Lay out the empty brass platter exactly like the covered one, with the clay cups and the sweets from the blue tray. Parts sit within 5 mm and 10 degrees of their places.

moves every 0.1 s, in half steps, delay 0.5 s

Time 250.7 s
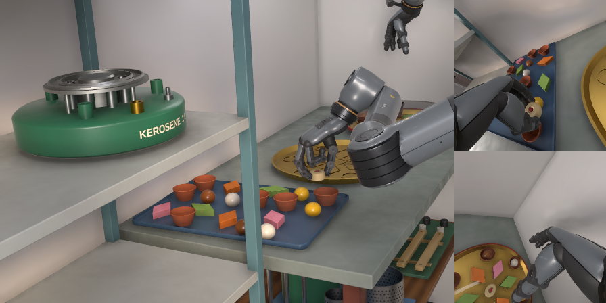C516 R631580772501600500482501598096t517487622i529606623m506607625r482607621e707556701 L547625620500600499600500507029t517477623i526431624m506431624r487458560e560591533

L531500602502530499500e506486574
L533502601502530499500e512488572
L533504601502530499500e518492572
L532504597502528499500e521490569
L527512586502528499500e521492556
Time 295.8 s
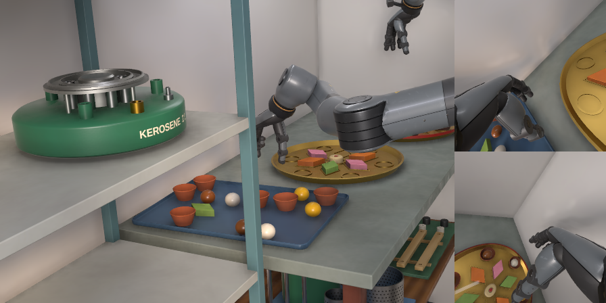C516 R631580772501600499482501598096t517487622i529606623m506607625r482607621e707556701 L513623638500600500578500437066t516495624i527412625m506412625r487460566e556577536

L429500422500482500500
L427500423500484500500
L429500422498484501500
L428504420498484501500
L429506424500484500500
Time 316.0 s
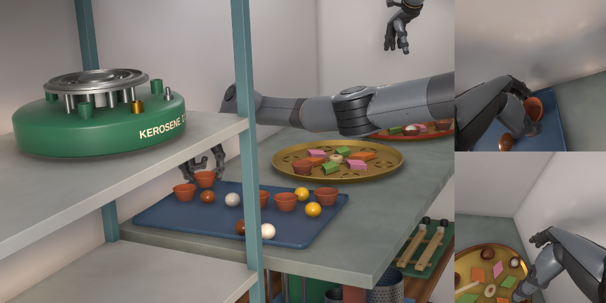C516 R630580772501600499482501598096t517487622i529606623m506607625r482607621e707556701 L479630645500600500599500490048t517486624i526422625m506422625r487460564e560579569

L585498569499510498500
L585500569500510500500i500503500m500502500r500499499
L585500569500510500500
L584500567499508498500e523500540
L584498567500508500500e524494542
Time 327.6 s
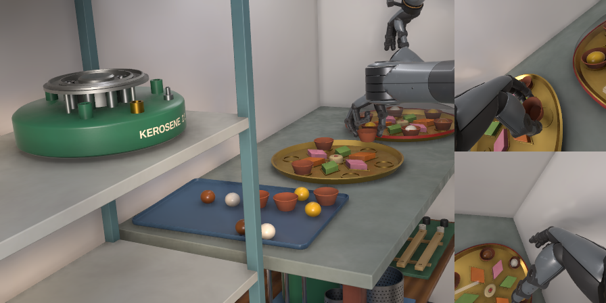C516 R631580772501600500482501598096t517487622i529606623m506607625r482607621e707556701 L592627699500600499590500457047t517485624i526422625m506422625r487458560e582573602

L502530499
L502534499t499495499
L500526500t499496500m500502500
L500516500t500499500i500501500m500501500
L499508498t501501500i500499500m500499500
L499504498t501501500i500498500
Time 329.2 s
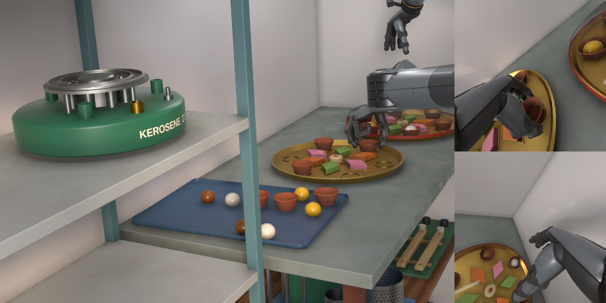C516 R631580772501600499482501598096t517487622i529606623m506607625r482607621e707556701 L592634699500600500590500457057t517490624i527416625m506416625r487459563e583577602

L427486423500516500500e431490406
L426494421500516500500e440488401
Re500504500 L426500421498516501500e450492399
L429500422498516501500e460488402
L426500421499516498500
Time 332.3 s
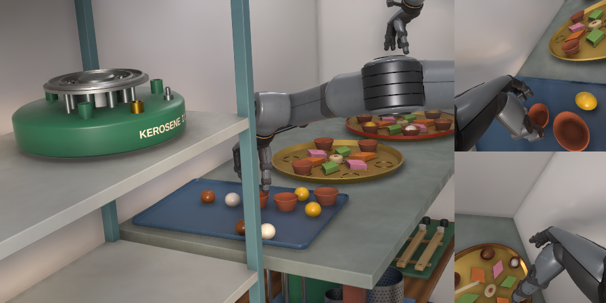C516 R631580772501600500482501598096t517487622i529606623m506607625r482607621e707556701 L510628610500600500542500409067t517495624i527412625m506412625r487460566e563556512

Lt500496500i500504500m500505500
Lt500496500i500504500m500505500
L500500500t500496500i500504500m500505500
Lt500496500i500504500m500505500
Lt500496500i500505500m500506500
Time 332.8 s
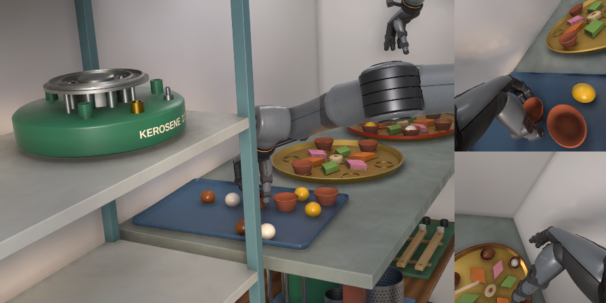C516 R631580772501600500482501598096t517487622i529606623m506607625r482607621e707556701 L509635609500600500542500409060t517492624i527415625m506416625r487460566e562559513

Lt500496500i500505500m500506500
L500498500t500501500i500505500m500500499
L500490500t500499500i500501500m500502499
L501478504500502500500t500495500i500501500m500503499r500500499
L506462517498504501500t501493499r500500497
L512450534498506501500i500502499
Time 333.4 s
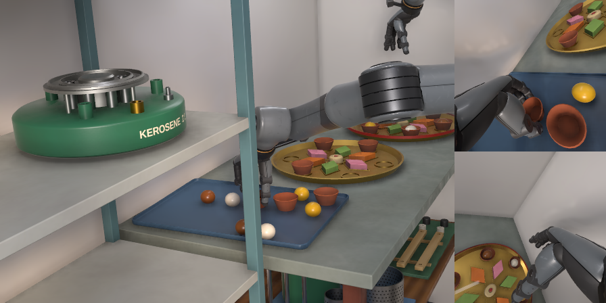C516 R631580772501600500482501598096t517487622i529606623m506607625r482607621e707556701 L509635609500600500542500409049t517488624i526421625m506423625r487460566e562559513

L521454558500510500500i500503499m500504499r500500497
L527466579500514500500t500495500r500500497
L529480591500516500500
L531490595500516500500e476514568
L531496595500514500500r500499498e480510573
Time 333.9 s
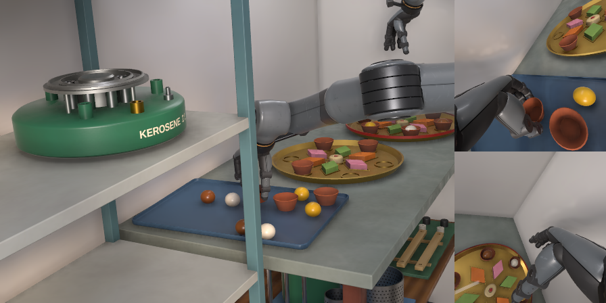C516 R631580772501600500482501598096t517487622i529606623m506607625r482607621e707556701 L510629611500600500540500408048t517487624i526423625m506424625r487460565e562557514

L533498595500514500500
L533500595500516500500
L531500595502516499500
L533500595502514499500
L533498595501514502500
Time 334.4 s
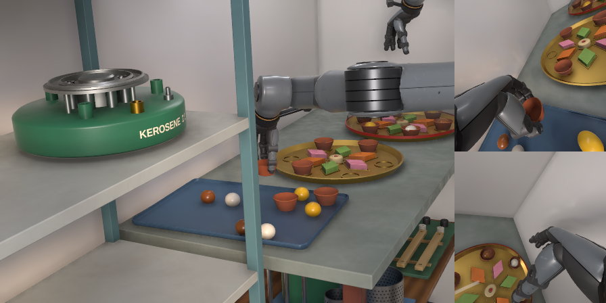C516 R630580772501600500482501598096t517487622i529606623m506607625r482607621e707556701 L518622634500600500528500404047t517488624i526423624m506424624r487460561e556560530

L533498595501516502500e511506592
L533500595501516502500
L531502595503514501500
L531506591502514499500
L527512578500514500500
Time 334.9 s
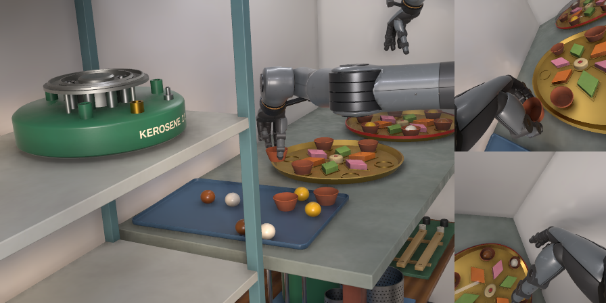C516 R631580772501600500482500598096t517487622i529606623m506607625r482607621e707556701 L527622660501600500514499401047t517488624i526423624m506424624r487459560e555565554

L521518563501514502500
L512518538501512502500
L504516516501508502500
L500508504
L500504500
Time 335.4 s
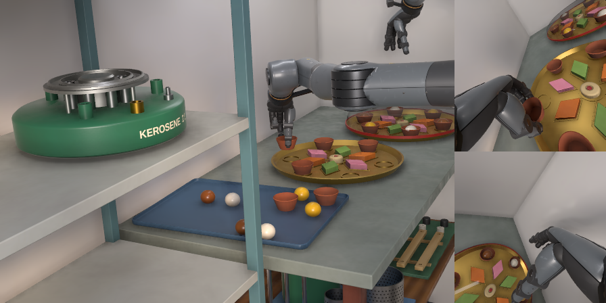C516 R631580772501600500482501598096t517487622i529606623m506607625r482607621e707556701 L536624688501600499498499400047t517488624i526423624m506424624r487459560e563568580

hold
hold
hold
L499514498
L497530497
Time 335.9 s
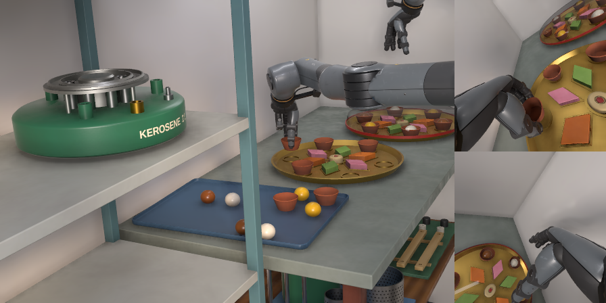C516 R631580772501600500482501598096t517487622i529606623m506607625r482607621e707556701 L537627693500600500491500400047t517488624i526423624m506424624r487459560e568571588

L497534497
L497528499t499496500i500502500m500502500
L500518500t500499500i500501500m500501500
L502508499t500501500i500499500m500499500
L502502499500502500500i500498500m500499500
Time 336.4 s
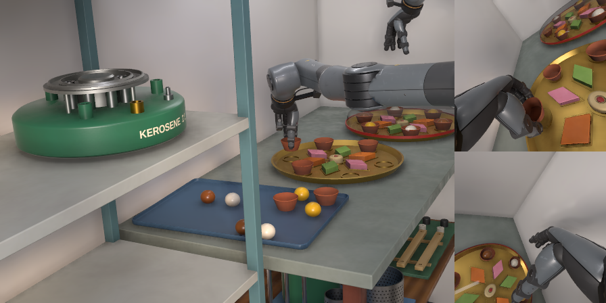C516 R631580772501600500482501598096t517487622i529606623m506607625r482607621e707556701 L537630693500600500491500400047t517488624i526423624m506424624r487459560e568573588

Lt500502500i500498500m500498500
Lt500503500i500497500m500497500
hold
L500496500t500501500i500497500m500495500r500501503
L499486498t500505500i501492500m500491500r500501505
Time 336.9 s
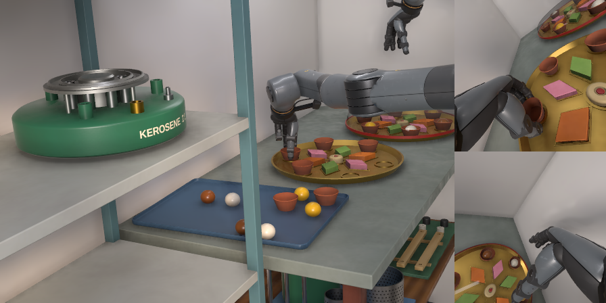C516 R631580772501600500482501598096t517487622i529606623m506607625r482607621e707556701 L537635693500600500491500400049t517489624i526423624m506423625r487459560e569575589

L498474494t500504500r500501505e490478489
L496460478500498500500r500500504e473472461
L494450455
L491456429499496498500
L488470409499494498500r500500501
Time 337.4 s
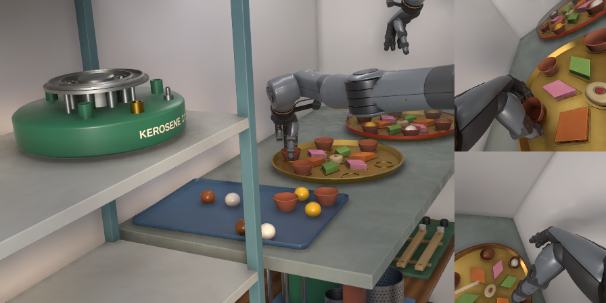C516 R631580772501600500482501598096t517487622i529606623m506607625r482607621e707556701 L537634693500600500490500400058t517492624i527418624m506417625r487460562e569574589

L487484400
L488494398500496500500e472484395
L488500398500494500500e482482398
L488500398499494498500e491484401
L486500399499496498500e500484406
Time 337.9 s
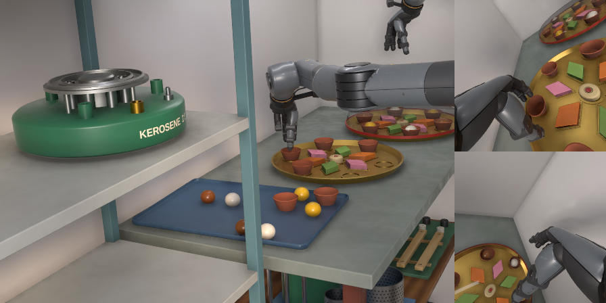C516 R631580772501600499482501598096t517487622i529606623m506607625r482607621e707556701 L535624681500600500493500400066t517495624i527412624m506412625r487460566e558568570

L486500399499496498500
L486502399499496498500
L487500400500496500500
L486500399500494500500
L486500399499494498500
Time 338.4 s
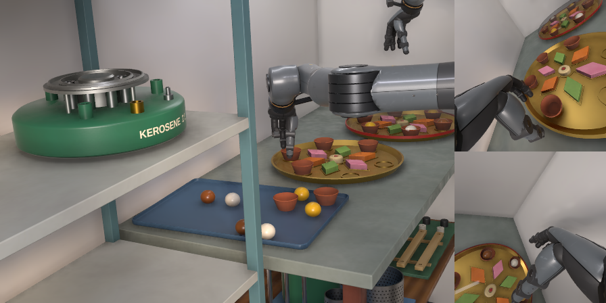C516 R631580772501600499482501598096t517487622i529606623m506607625r482607621e707556701 L532623651499600500498500400067t516495624i527412624m506412625r487460567e554563541

L487502400497496499500
L487506402497496499500
L488512415500496500500
L490518433500494500500
L496518459
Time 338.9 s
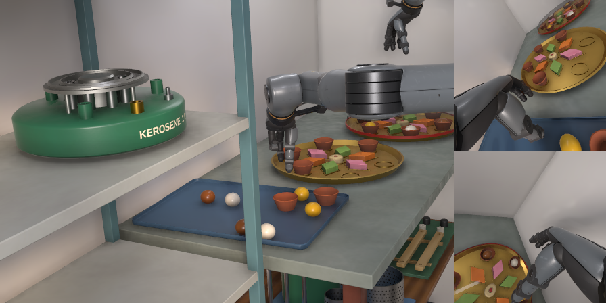C516 R631580772501600499482501598096t517487622i529606623m506607625r482607621e707556701 L528623623500600501503501400067t516495624i527412624m506412625r487460567e560558517

L497516480
L500510494
hold
L500500500500498500500
hold
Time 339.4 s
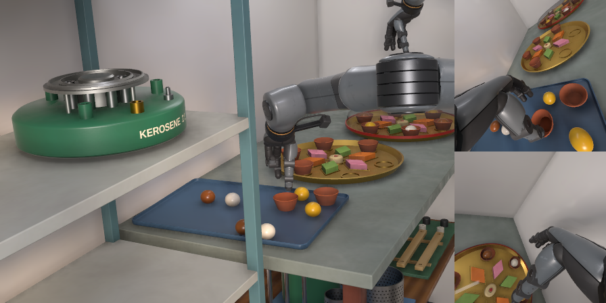C516 R631580772501600500482501598096t517487622i529606623m506607625r482607621e706556701 L526626603500600501508501400067t516495624i527412624m506412625r487460567e568553504

hold
hold
L498512501
L498524501
L500532500e493504509
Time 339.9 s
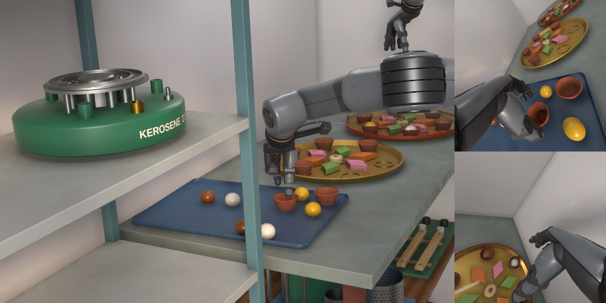C516 R631580772501600500482501598096t517487622i529606623m506607625r482607621e707556701 L526627602500600500508500400067t516495624i527412624m506412625r487460567e568553504

L499530498t500497500i500504500m500503500
L498518501t500495500i499506500m500505500
L500510500
Lt500495500i499505500m500505500
Lt500496500i500505500m500505500
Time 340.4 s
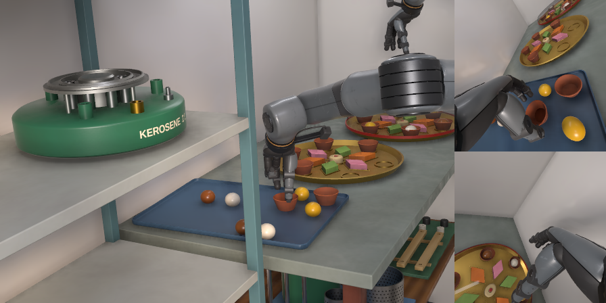C516 R631580772501600500482501598096t517487622i529606623m506607625r482607621e707556701 L525632602500600500508500400067t516495624i527412624m506412625r487460567e567554505

Lt500496500i500505500m500505500
Lt500496500i500505500m500505500
Lt500496500i500505500m500505500
Lt500501500i500499500m500505500
Lt501500500i500500501m500501500
